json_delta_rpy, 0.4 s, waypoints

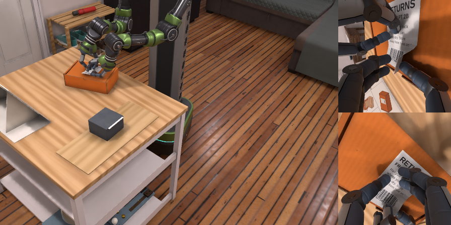R 530 -239 94, 1 0 -100, -77 64 -1, 13, tips 0 -15 145, 12 14 146, -12 14 146. L 583 -199 103, 6 -79 -62, 8 62 -78, 14, tips 0 17 146, 12 -14 146, -12 -15 147. Base. Camera 1876 620 1051, -75 -22 -63, -32 94 6

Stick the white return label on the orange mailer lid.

{"right": {"position": {"x": -0.7, "y": -0.2, "z": -5.4}, "rotation": {"roll": 0.0, "pitch": 0.2, "yaw": 0.0}, "thumb": {"thumb_x": 0.0, "thumb_y": -0.6, "thumb_z": 0.3}, "index": {"index_x": 0.0, "index_y": 0.9, "index_z": 1.0}, "middle": {"middle_x": 0.0, "middle_y": 0.4, "middle_z": 0.5}}, "left": {"position": {"x": -3.1, "y": 3.0, "z": 3.9}, "rotation": {"roll": 12.6, "pitch": -32.6, "yaw": -31.8}, "grip": 0.10, "thumb": {"thumb_x": 0.0, "thumb_y": -2.0, "thumb_z": -1.0}, "index": {"index_x": 0.0, "index_y": -0.1, "index_z": 0.0}, "middle": {"middle_x": 0.0, "middle_y": 0.7, "middle_z": 0.0}}, "base": {"forward": 0.1, "left": 0.1, "turn_left": 0.0}}
